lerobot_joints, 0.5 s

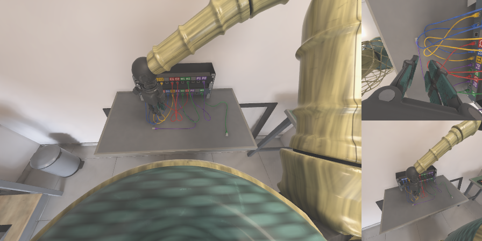R joints 126 13 59 121 -73 -60 33, 549 87 194, 11 -5 -99, 87 -48 12, 27. Torso joints 737. Base. Head -3 54. Camera 123 -5 676, 59 -3 -81, -5 -100 0
{"j1.pos": 126.5, "j2.pos": 13.3, "j3.pos": 59.3, "j4.pos": 121.0, "j5.pos": -72.9, "j6.pos": -59.9, "j7.pos": 32.9, "grip.pos": 24, "t1.pos": 737.2, "forward.pos": 0.0, "left.pos": 0.0, "turn_left.pos": 0.0, "pan.pos": -2.8, "tilt.pos": 53.9}

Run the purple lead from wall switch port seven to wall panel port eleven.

{"j1.pos": 119.5, "j2.pos": 5.8, "j3.pos": 54.6, "j4.pos": 126.2, "j5.pos": -91.5, "j6.pos": -52.6, "j7.pos": 29.9, "grip.pos": 24, "t1.pos": 735.9, "forward.pos": 0.0, "left.pos": 0.0, "turn_left.pos": 0.0, "pan.pos": -2.7, "tilt.pos": 53.8}
